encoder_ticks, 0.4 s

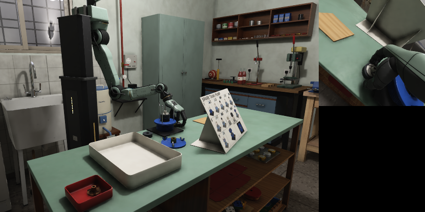R joints 73 13 91 -14 -70 23, 221 -570 22, 0 0 -100, -10 -100 0, 69, tips 20 12 149, 30 100 150, 8 100 150, -13 48 79. Torso joints 682. Base. Camera -1015 -1227 457, 82 53 -22, 55 -84 0
2883,2190,3087,1889,1256,2310,69,20,12,149,30,100,150,8,100,150,-13,48,79,682,0,0,2048

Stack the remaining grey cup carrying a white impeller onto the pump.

2883,2190,3087,1889,1256,2310,55,20,19,149,30,92,150,8,92,150,-13,48,80,682,0,0,2048
